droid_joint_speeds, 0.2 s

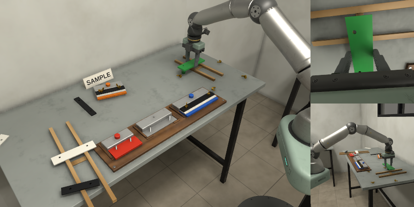R joints 49 55 7 64 -7 61 86, 508 -478 64, 1 -1 -100, -79 62 -1, 49. Torso joints 536. Camera 481 813 768, 13 -78 -61, -99 -17 0

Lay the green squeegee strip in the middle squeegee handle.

[-0.26, -0.43, 0.07, 0.80, -0.06, -0.36, 0.42, 0.64, -0.001]
